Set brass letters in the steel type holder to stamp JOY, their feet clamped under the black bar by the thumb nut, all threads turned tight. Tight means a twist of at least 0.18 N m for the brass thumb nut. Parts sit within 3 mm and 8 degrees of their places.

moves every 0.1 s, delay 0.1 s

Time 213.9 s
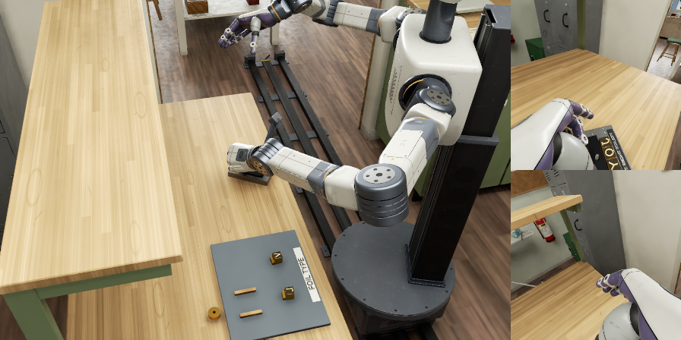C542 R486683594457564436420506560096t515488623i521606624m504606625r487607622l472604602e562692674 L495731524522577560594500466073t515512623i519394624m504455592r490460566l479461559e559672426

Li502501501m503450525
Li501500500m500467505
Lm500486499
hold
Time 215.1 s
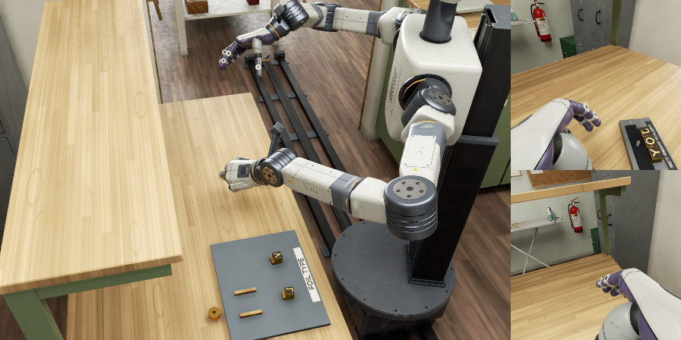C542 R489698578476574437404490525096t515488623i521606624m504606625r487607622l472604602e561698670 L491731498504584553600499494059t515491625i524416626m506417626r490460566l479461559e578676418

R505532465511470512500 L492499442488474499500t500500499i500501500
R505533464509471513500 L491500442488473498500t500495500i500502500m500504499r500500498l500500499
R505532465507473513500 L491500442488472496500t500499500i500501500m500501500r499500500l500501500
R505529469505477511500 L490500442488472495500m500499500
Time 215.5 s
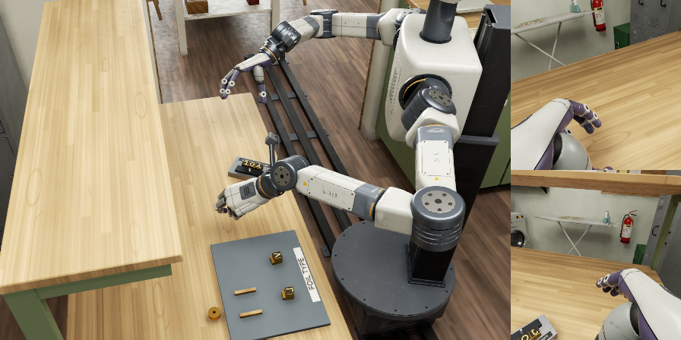C542 R492712562490581442406473479096t515488623i521606624m504606625r487607622l472604602e558702666 L487731473488592537595500532053t515487624i524418626m506420625r490459565l479461559e585679417

R504526474503482509500 L490500442488472494500r500500501l500500501
R503520479501488506500 L489500442489472492500
R502514485500493504500 L489500443490473492500
R502507492500496502500 L489500443491475491500
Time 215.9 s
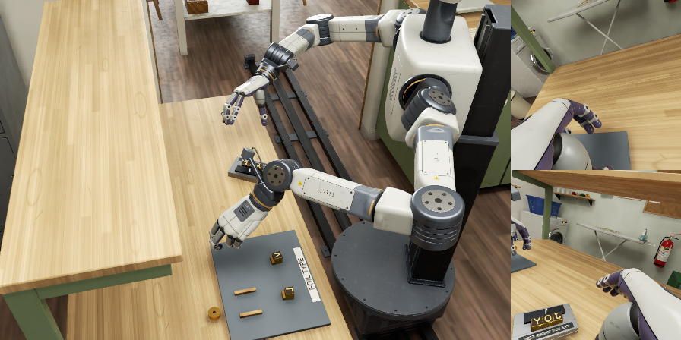C542 R493721552493582443417464458096t515488623i521606624m504606625r487607622l472604602e556704662 L483731450486597518577499564054t515488624i524419626m506419625r490460566l478461560e583677417

L489501443492477491500
Re499499500 L489501445494479492500e476490508
L490503450496482493500
L491503457496486494500
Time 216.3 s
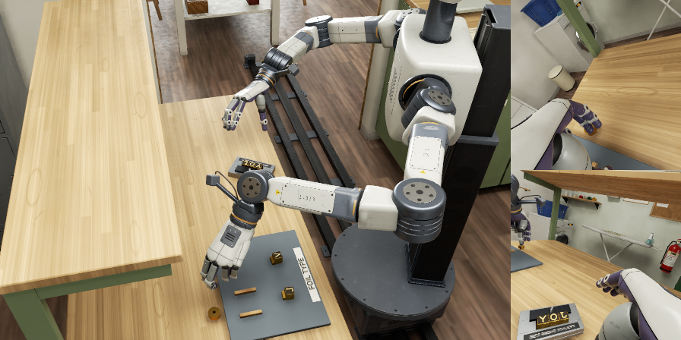C542 R494723550494582443419463455096t515488623i521606624m504606625r487607622l472604602e555705661 L479732424494600504550499587054t515488624i524419626m506419625r490460566l478461560e574674420

L494508467497490495500
L496511481
L498512492499498499500
L499507497
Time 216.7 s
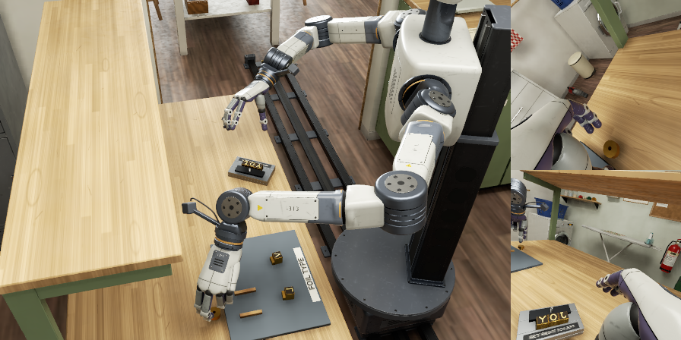C542 R494723550494582443419463455096t515488623i521606624m504606625r487607622l472604602e555705662 L476735409500600500536500593054t515488624i524419626m506419625r490460566l478461560e567673423

L499502500500500500500
hold
hold
L500506500t500495500i500505500m500505500
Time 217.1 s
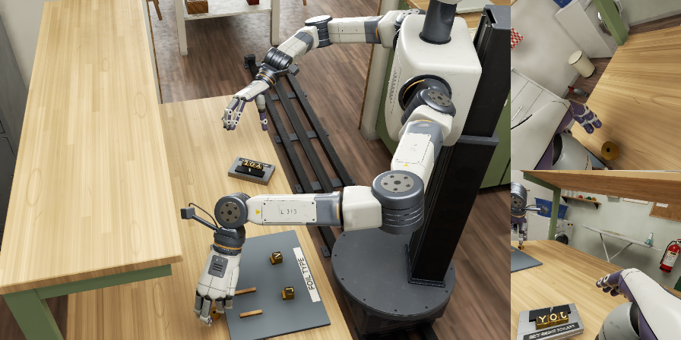C542 R494723550494582443419463455096t515488623i521606624m504606625r487607622l472604602e555705662 L476736409500600500536500593054t515488624i524419626m506419625r490460566l478461560e567673423

L500512500500501500500
L500514500t500495500i500505500m500505500
L500513501t500496500i500506500m500505500
L500511501t500496500i500506500m500505500
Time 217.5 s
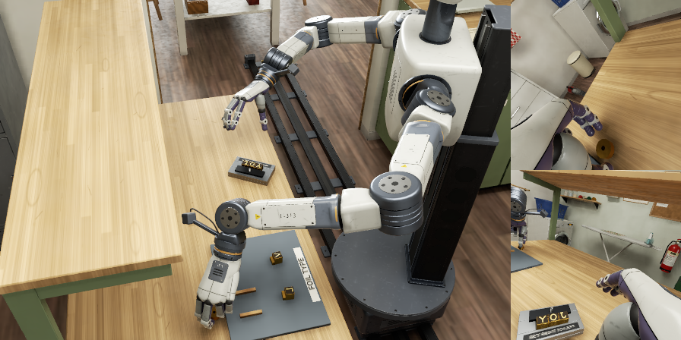C542 R494723550494582443419463455096t515488623i521606624m504606625r487607622l472604602e555705662 L476742409500600500536500593043t515482624i524425626m506425625r490460566l478461560e566674423

L500507500t500496500i500506500m500505500
L500503500t500496500i500506500m500505500
L500501500t500496500i500506500m500505500
Lt500495500i500506500m500505500
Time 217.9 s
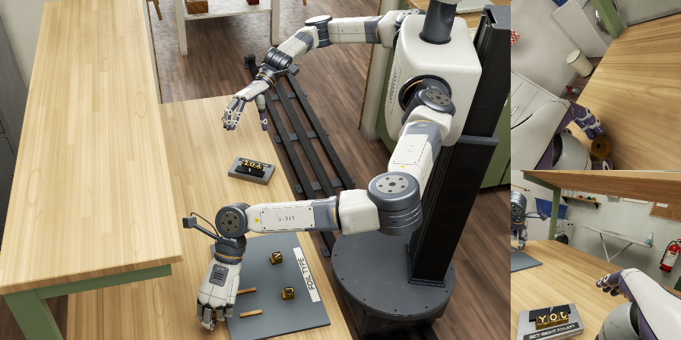C542 R494723550494582443419463455096t515488623i521606624m504606625r487607622l472604602e555705662 L476744409500600500536500593031t515478625i524433626m506431625r490460566l478461560e565674423

Lt500495500i500506500m500505500
Lt500495500i500507500m500505500
Lt500495500i500502500m500505500
Lt500498499i499503499m500501499
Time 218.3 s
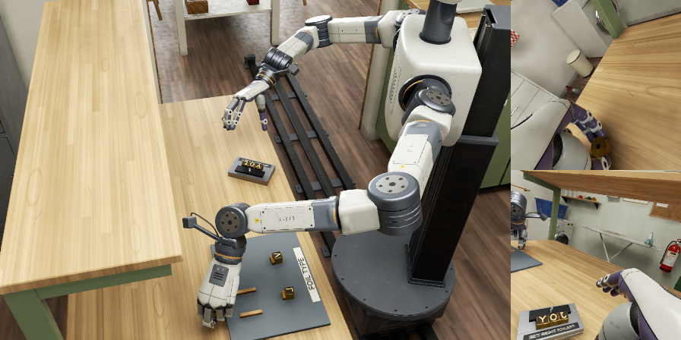C542 R494723550494582443419463455096t515488623i521606624m504606625r487607622l472604602e555705662 L476744409500600500536500593022t515474625i524438626m506436626r490460566l478461560e565674423

Lt500491498i499505498m500503498r500500499l501500499
Lt501485496i498509497m500506497r500500497l501500497
Lt502483495
L500497500i499509497m499507497r500500497l501500497
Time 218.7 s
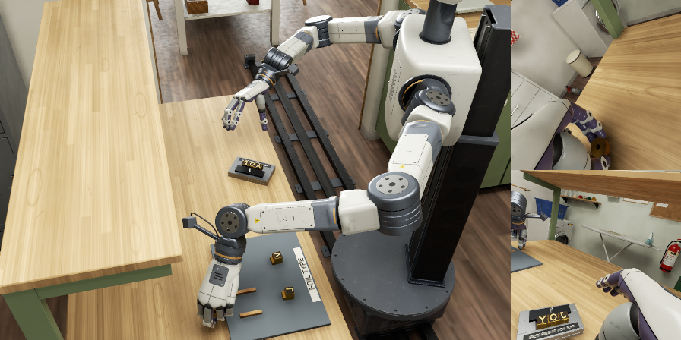C542 R494723550494582443419463455096t515488623i521606624m504606625r487607622l472604602e555705662 L476744409500600500536500593021t515473624i524439626m507437625r490460564l479461558e565674423

L500494500t502484496r500500497l501500497
L500490500t502485496
L500488500m500507498r500500497l500500498
L500485500i498509497r500500497l500500498
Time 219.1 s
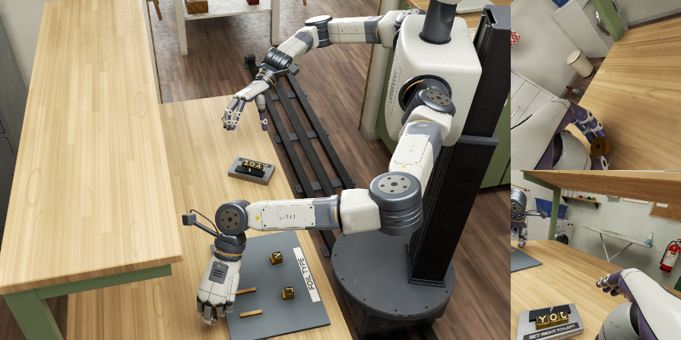C542 R494723550494582443419463455096t515488623i521606624m504606625r487607622l472604602e555705662 L476740409500600500537500593020t515473624i525439626m506437625r490460561l479461555e566674423

L500484500
L500490500r500499497l500499498
L500496500t502483495i498510497m500508497
L500500500t502482495
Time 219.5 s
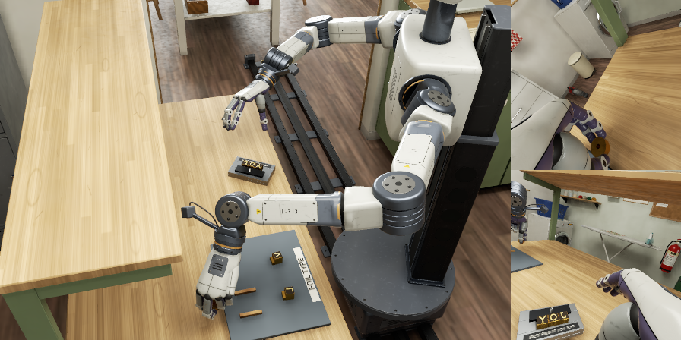C542 R494723550494582443419463455096t515488623i521606624m504606625r487607622l472604602e555705662 L476736409500600500536500593020t515473624i525439626m506437625r490459558l479460552e567673422

Lr499499499l500499499
hold
Rt517509502i501507497m500503500r500501500
Rt548539497i502520490m500516497r499508497l499502499 Lr500498499l500499500
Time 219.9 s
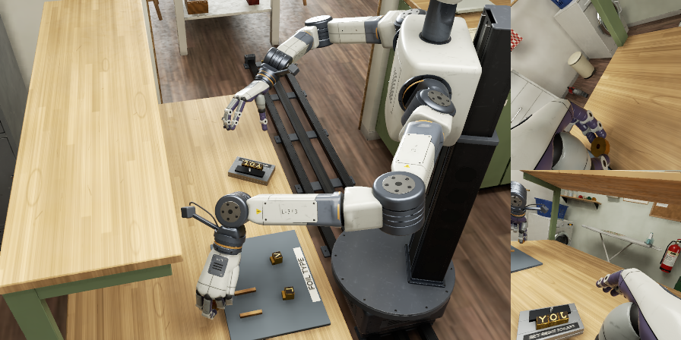C542 R494723550494582443419463455096t519489624i521607624m504607625r487607622l472604602e555705662 L476736409500600500536500593020t515473624i525439626m507437625r490458556l478459551e567673422

Rt559569479i504529482m500529491r498521491l496506496
Rt537588459i505531476m500537482r497526486l492512490
Rt498579455i504519482m500529481r496526482l491514488
Rt481549470i502509490m501514489r497516486l492513487
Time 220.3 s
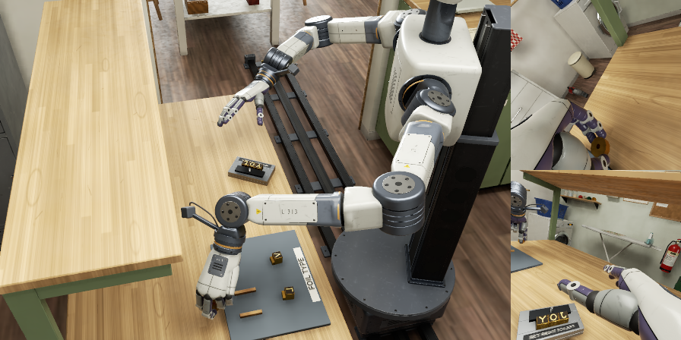C542 R494723550494582443419463455048t577580588i526640602m504646609r484635608l465614595e555705662 L476736409500600500536500593020t515473624i525439626m507437625r490457556l478458551e567673422

Rt484521487i500503496m501506494r498506495l496505494
Rt492504500i497492507m500494505r500499501l498502497
Rt495489508i491463524m499457521r501477516l500493505
Rt488474513i492430525m500410506r504427513l505460514
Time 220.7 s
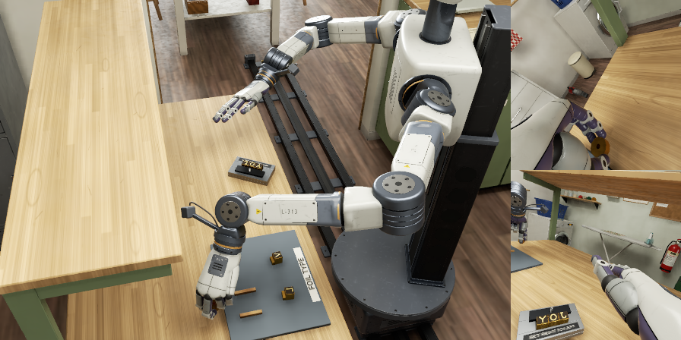C542 R494723550494582443419463455025t560600577i524634607m504647609r483639603l461618591e555705662 L476736409500600500536500593020t515473624i525439626m507437625r490457556l478458551e567673422

Rt478461508i495424512m502406468r507405478l513428495
Rt468455498i499450501m502441450r506429450l515432467
Rt476468493i500478497r504472453l504462459 Lt503482495i497511497
Rt486483495l504492472
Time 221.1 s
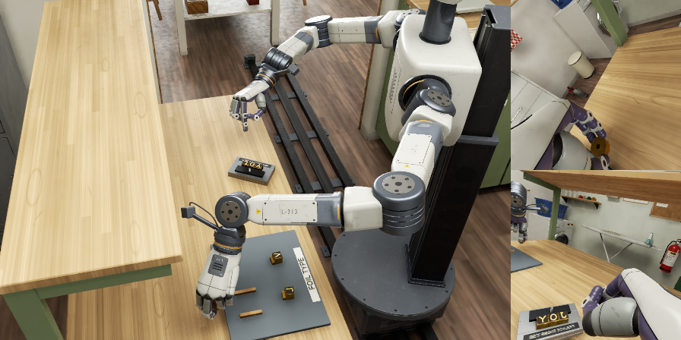C542 R494723550494582443419463455000t528551585i517554626m506544578r490540573l475538572e555705662 L476736409500600500536500593020t515473624i525439626m507437625r490457556l478458551e567673422

Rt494494498i500497499m500499496r500500493l503500489
R499501499t497497498i500495498 L500498501
R495504493t498498498i500496499l501500498 L501490509500501500500
R491508485 L503483520e504495499
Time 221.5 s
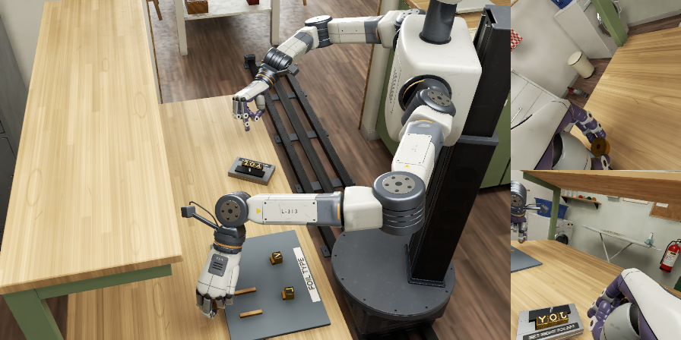C542 R493724549494582443419463455000t521544581i517549625m506543574r490540566l477538560e555705660 L476734411500600500537500593020t516473624i524439626m507437625r490457556l478458551e567673422

R487516478 L506486536500501500500e501494500
R485524476 L508493550500502500500e496495502
R489529483 L509498557500503500500e492495504
R495529492 L509499559500503500500
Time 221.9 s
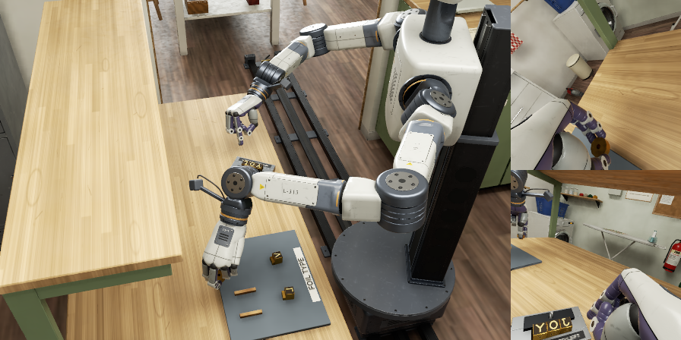C542 R488733540494582443419463455000t521544580i517548625m506543574r490540566l477538560e551710651 L479730430500600500540500592020t516473624i524439626m507437625r490457556l478458551e567671423

R499524498 L510499560500503499500
R500518500 L510499561500503499500
R500512500 L509500560500503499500
R500509500 L509501559500503499500e474489517
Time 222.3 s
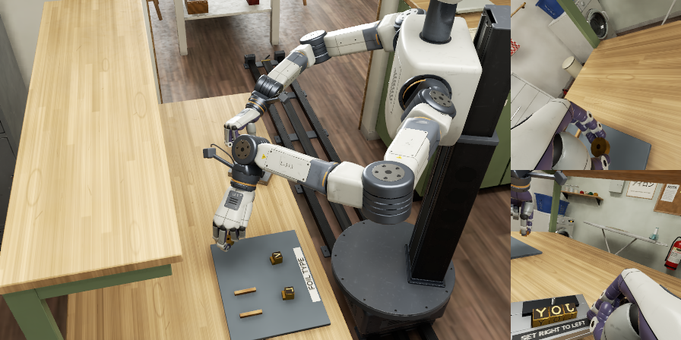C542 R487741540494582443419463455000t521544580i517548625m506543574r490540566l477538560e552713650 L483730453500600499543501590020t516473624i524439626m507437625r490457556l478458551e561669426

R500506500 L509501559500503499500
R500508501 L509500560500503500500
L509500560501504500500
L508501559501504499500e468491531
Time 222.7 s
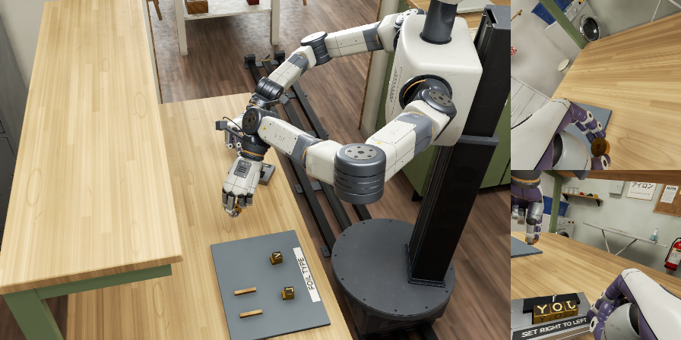C542 R487742540493581442419462455000t521544580i517548625m506543574r490540566l477538560e552715650 L488730482499600499548501588020t516473624i524439626m507437625r490457556l478458551e546665437

Ri500499500 L508501560500503499500e466490537
L508501559500503499500e467493541
L508501557e470496542
L507501551500502500500
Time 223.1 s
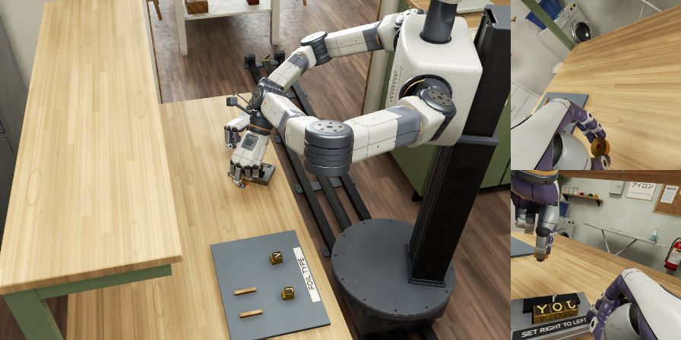C542 R487742540493581442419462455000t521544580i517548625m506543574r490540566l477538560e552715650 L492730507500600498552501586020t516473624i524439626m507437625r490457556l478458551e532662454

L506503544500502500500e480496536
L505505536e485490534
L503508523501501499500e491493524
L501509512
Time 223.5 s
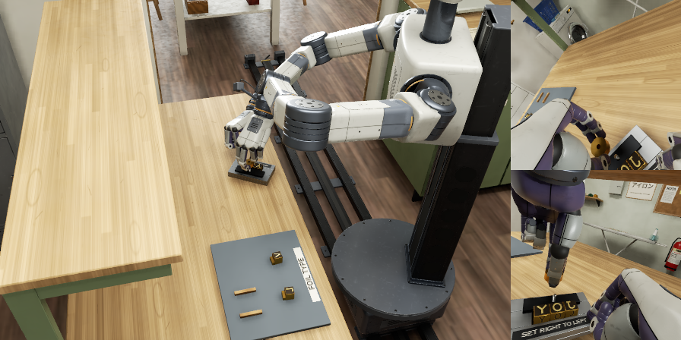C542 R487742540493581442419461455000t521544580i517548625m506543574r490540566l477538560e552715650 L495732523500600498553501585020t516473624i524439626m507437625r490457556l478458551e525659469

L500507504
hold
hold
L499500500t501482495i498511496
hold
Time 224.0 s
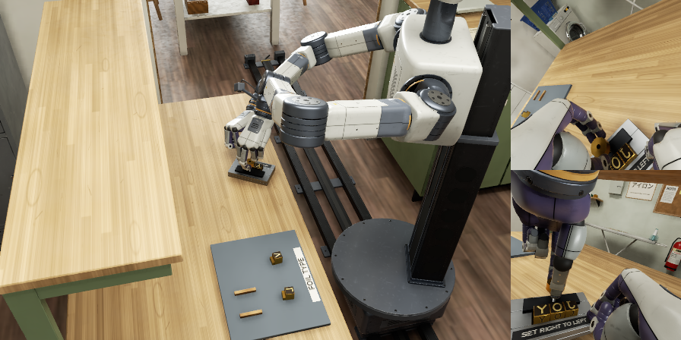C542 R487742540493581442419461455000t521544580i517548625m506543574r490540566l477538560e552715650 L495734524500600499554501584020t516473624i524439626m507437625r490457556l478458551e524660470

hold
hold
Ri500501500 L498501500
hold
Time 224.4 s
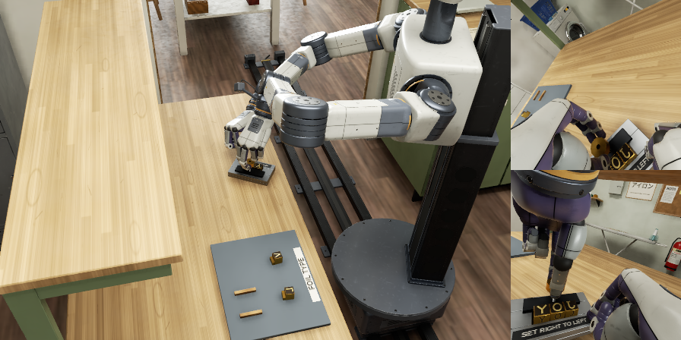C542 R487742540493581442419461455000t521544580i517548625m506543574r490540566l477538560e552715650 L495734524500600499554501584020t515473624i524439626m507437625r490457556l478458551e524660470

hold
Ri499502501
hold
L499501500500500501500
Ri500501500 L499504499501501503500
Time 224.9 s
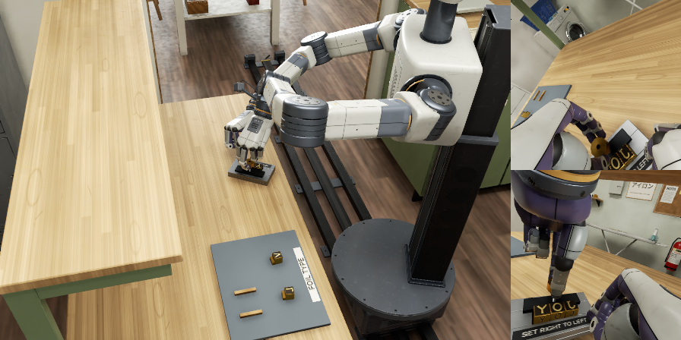C542 R487742540493581442419462455000t521544580i517548625m506543574r490540566l477538560e552715650 L495734524500600499554501584020t515473624i524439626m507437625r490457556l478458551e524660470

L500505499501501503500
R499508500 L500504499
L499504500
Ri499501500 L499504500
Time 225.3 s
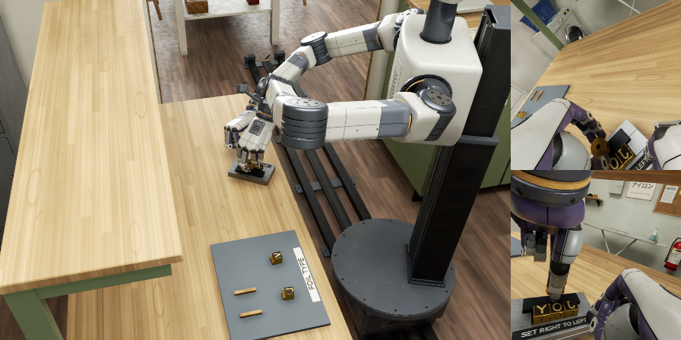C542 R487742540493581442419461455000t521544580i518547624m506543574r490540566l477538560e552715650 L495735524497600500554502584020t515473624i524439626m507437625r490457556l478458551e524661469

L499504500
L499504500
hold
Ri499502500 L499501500
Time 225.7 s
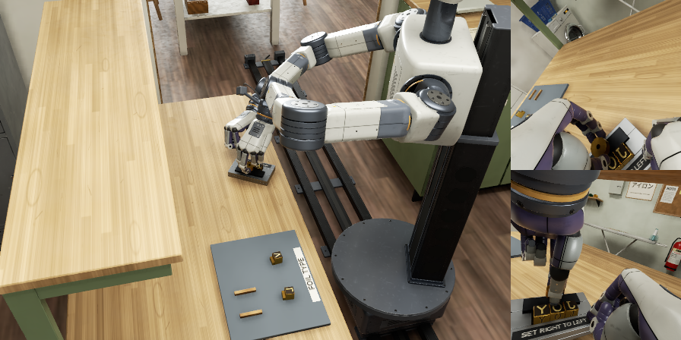C542 R487742540493581442419461455000t521544580i517547624m506543574r490540566l477538560e552715649 L495737524497600500554502584020t515473624i524439626m507437625r490457556l478458551e524662469

hold
Ri499503500
Ri499504500
L499501500500512500500
Ri499505501 L499501500501534500500e513494475
L499501500501549500500
Ri498506501 L499501500500553500500t502485496i499509496m499506497e526496456
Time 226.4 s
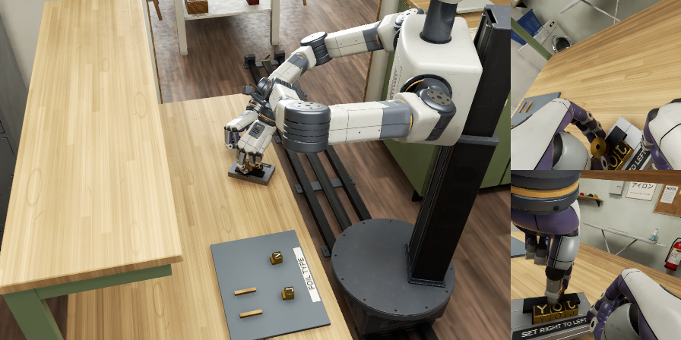C542 R487742540493581442419461455000t521544580i517548624m506543574r490540566l477538560e552715650 L494737524497600501579501561020t515473624i524439626m506437625r490457556l478458551e529660460

Ri498506501 L499501501500553500500t502483495i499510496m499507497
Ri498507501 L499501501500554500500t502482495e533504455
Ri498507501 L499501500501552500500
Ri498508501 L500501500501546500500e525496476
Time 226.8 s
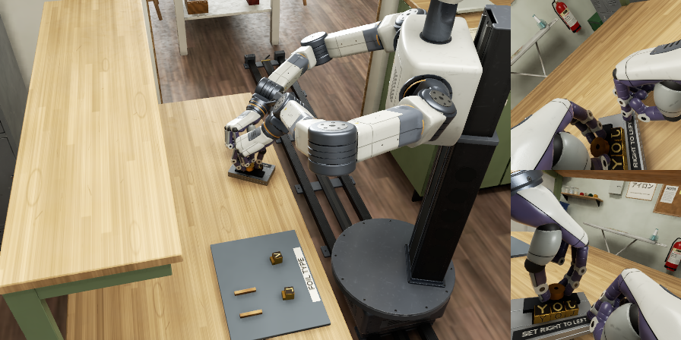C542 R487742540493581442419462455000t521544580i517548624m506543574r490540566l477538560e552715650 L495737525499600502600501496020t515473624i525439625m505438625r490457556l478458551e538661446

L500501500501541500500
Ri498509502 L500501500501536500500e511488494
L499501500501529499500
Ri498509502 L499501500500526500500e501500499
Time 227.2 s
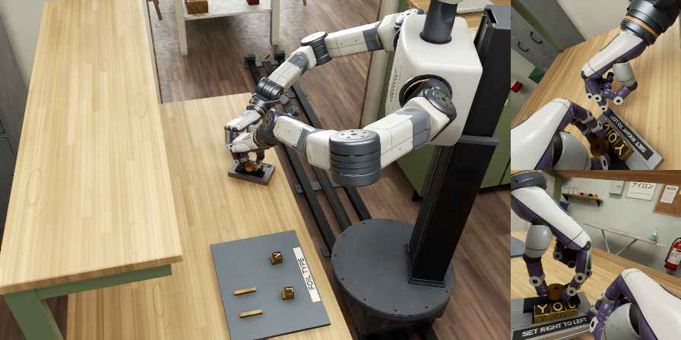C542 R488742540493581442419462455000t521544580i517549625m506543574r490540566l477538560e552715650 L495737525501600503575502434019t515472624i525439625m505437625r490457556l478458551e547656439

Ri498509502 L499501500500526500500t501485496e501516494
Ri498509502 L499501500500529500500t501488497i498508498m501505498e499525494
L499501500500531500500
Ri498509502 L499501500500532500500
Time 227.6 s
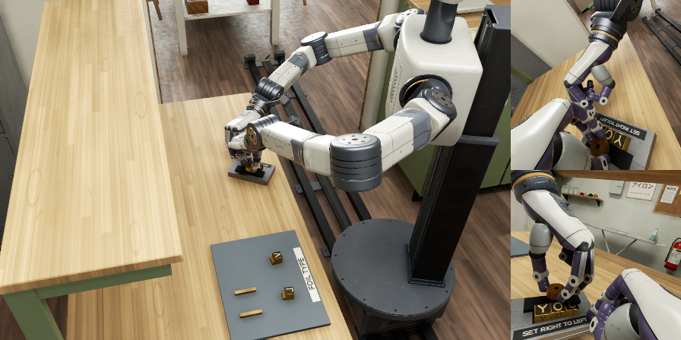C542 R488742540493581442419462455000t521544580i517549625m506543574r490540566l477538560e552715650 L495737525502600502548501412020t515473624i525439625m506437625r490457556l478458551e547662437

L499501500500535500500
Ri498510502 L500502500501542499500
L500502499501548499500e475513524
L499501499500552500500t501486497
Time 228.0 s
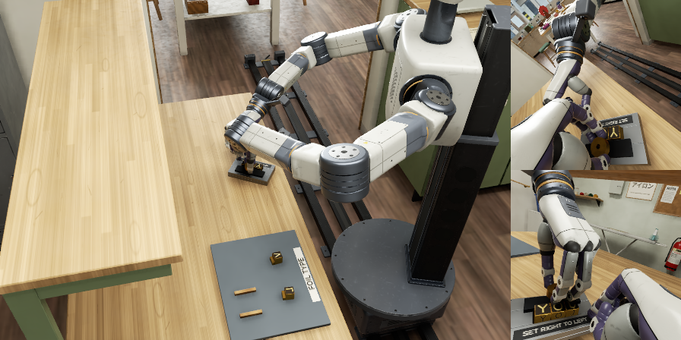C542 R488742540493581442419462455000t521544580i517551625m506543574r490540566l477538560e552715650 L495737525503600501496501400020t515473624i524439626m507437625r490457556l478458551e541670441

Ri498507501 L500501500500553500500t501485496i498509497m499506498e470505538
L500501499500553500500t501486497
L499502499499555500500t501484496e474499544
Ri498506501 L499502500499555500500t502482495i498510496m500506497
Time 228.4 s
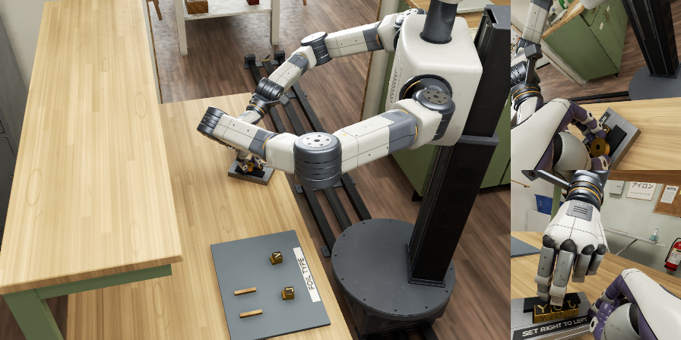C542 R488742540493581442419462455000t521544580i516552626m506543574r490540566l477538560e552715650 L495737524503600500420502440020t515473624i524440626m506438625r490457556l478458551e526673460

Ri498505501 L499501500499554500500m500507498
Ri499504500 L499501499499555500500m500506498e487495535
L499501499499550501500t500482495i498510497
L499501500498530501500
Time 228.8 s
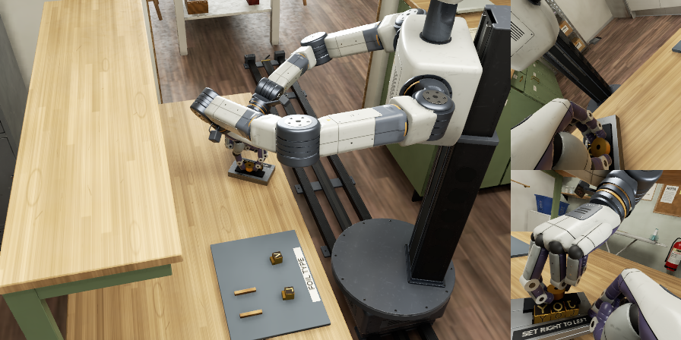C542 R487742540493581442419462455000t521544580i516552626m506543574r490540566l477538560e552715650 L495737524502600498400502507020t516474625i524440625m506438625r490457556l478458551e521673472

Ri499503500 L499501500499510500500
hold
hold
Ri499503500 Lt499487497i499507498m500504499
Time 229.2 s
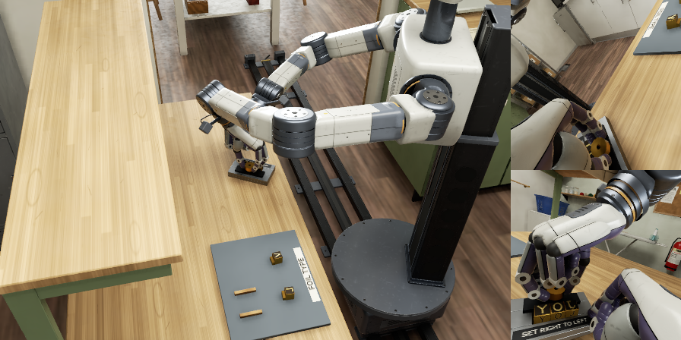C542 R487742539493581442419461455000t521544580i517551626m506543574r490540566l477538560e552715649 L495737524501600498406502533020t516473625i524439626m506438625r490457556l478458551e520672476

Lt500496499i500502499m500501499
Ri499502500 Lt500501500i500499500m500499500
Ri499502500 Lt500503500i500497500m500497500
Ri499502500 Lt499505500i500494500m500494500
Ri499502500 L498501499t499506499i500489499m500492500r500501502l500500503
Lt499503500i499492500r500502506l501502505
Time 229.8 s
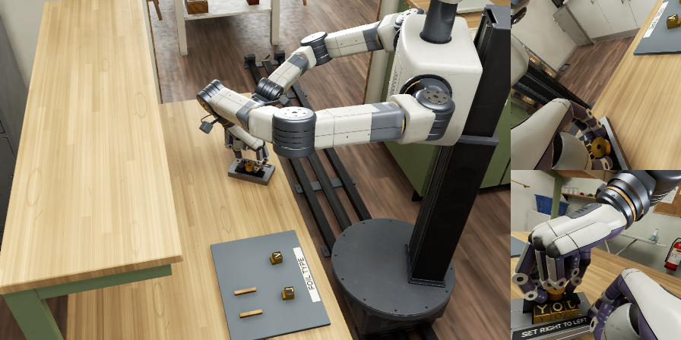C542 R487742539493581442419461455000t521544580i517551625m506543574r490540566l477538560e552715649 L495737524501600497406502533032t516479625i524432626m506432625r490457556l478458552e520672476

Lt499499500i499496500r500502504l500501503
Ri499501500 L499500500500495501500t499497500m501499500r500502506l501502504
L499500500501476501500i500501500r500501505l501501504e505499486
L499500500503457501500l501501503
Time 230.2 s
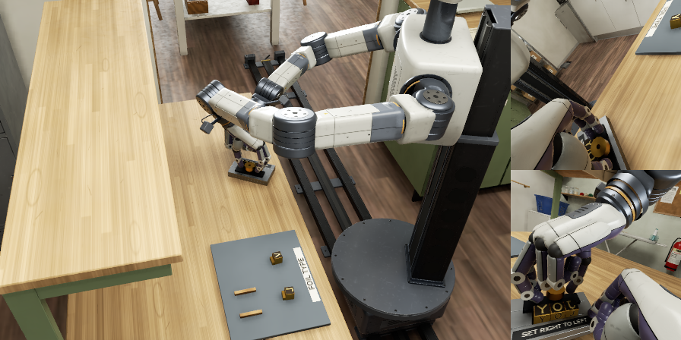C542 R487742540493581442419461455000t521544580i517551625m506543574r490540566l477538560e552715649 L495737524500600498402501518034t515478624i524428626m506429625r490460564l479461557e521672474

L499500500502449501500r500500502l500500502e512503467
L499501500501448500500r500500501
L499500501501448500500e520499461
L499500500501448500500
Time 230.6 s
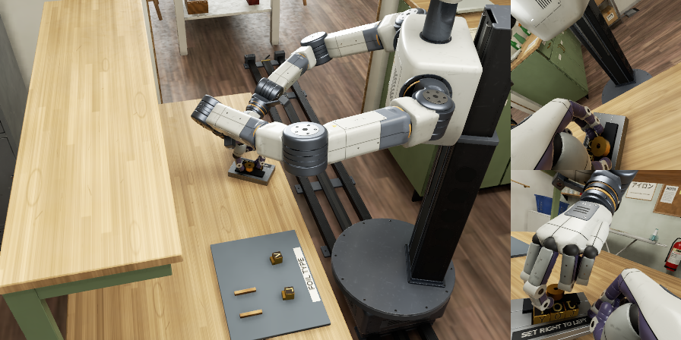C542 R487742539493581442419461455000t521544580i517551625m506543574r490540566l477538560e552715649 L495737524500600499411500454034t515478624i524429626m507429625r490460566l478461559e525673463

L499500500501447500500
L499501500501447500500e529493462
Ri499501500 L499501500500447501500
L499500500500449501500
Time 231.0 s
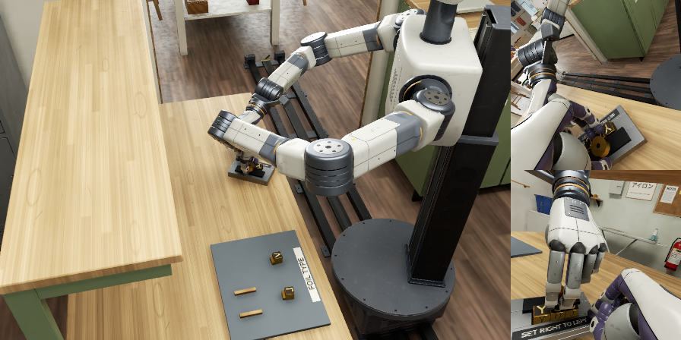C542 R487742539493581442419461455000t521544580i517551625m506543574r490540566l477538560e552715649 L495737524500600499479499402034t515478624i524429626m507429625r490460566l478461559e539670443

L499500500501456500500e522486480
L499500500501463500500e514478491
Ri500500499 L499500501501466501500
L499500501501468501500e507483498
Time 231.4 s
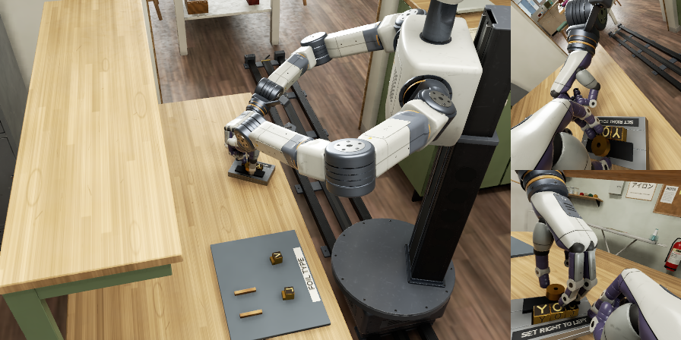C542 R487742539493581442419461455000t521544580i517551625m506543574r490540566l477538560e552715649 L495737524500600499538499407034t515478624i524429626m507429625r490460566l478461559e546662438

L500501500500470500500e504496497
L500501500500471499500e502510496
L499501500500468500500e499520497
L498501500500463500500e495522500
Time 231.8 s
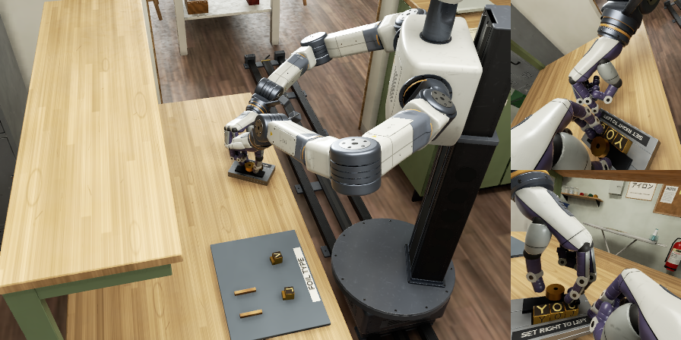C542 R487742539493581442419461455000t521544580i517551625m506543574r490540566l477538560e552715649 L495737524501600500575499434034t515478624i524429626m507429625r490460566l478461559e547665436

L498500500500459501500
L498500500500454501500
L498500500500450500500
L499501500500449500500
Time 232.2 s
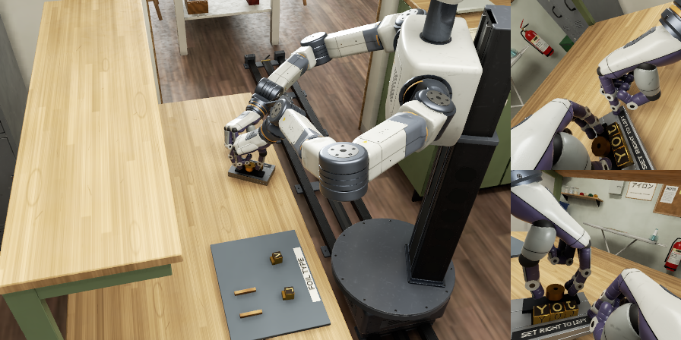C542 R487742539493581442419461455000t521544580i517551625m506543574r490540566l477538560e552715649 L495737524500600501600500495034t515478624i524429626m507429625r490460566l478461559e539669443

L499501500499448500500e467499542
L499501500499447499500
L500501500499448499500e474500543
L500501500499447499500e478488545
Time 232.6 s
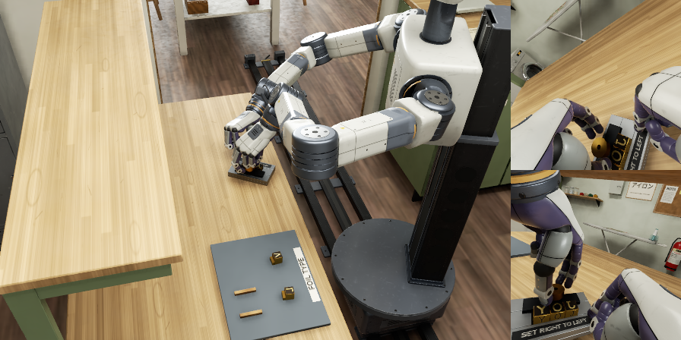C542 R487742539493581442419461455000t521544580i517551625m506543574r490540566l477538560e552715649 L495737524499600501581500558034t515478624i524429626m507429625r490460566l478461559e529670456

L500500500499449499500e484473545
L500500500499466499500e491477532
hold
R500507501
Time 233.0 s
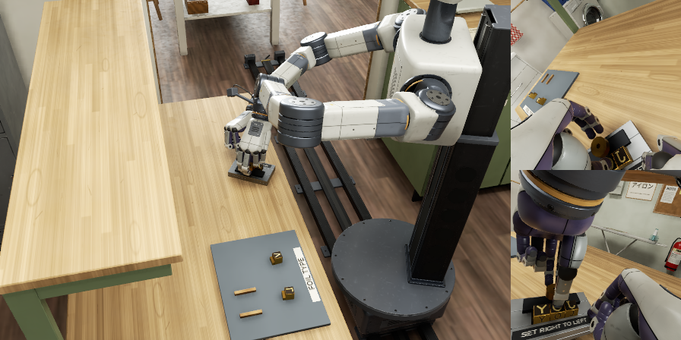C542 R487742539493581442419461455000t521544580i517551625m506543574r490540566l477538560e552715649 L495737524499600500535500594034t515478624i524429626m507429625r490460566l478461559e523662473

hold
Lt500496500i500505500m500505500
Li500506500
Ri499500499 Lt500496500i500506500m500505500
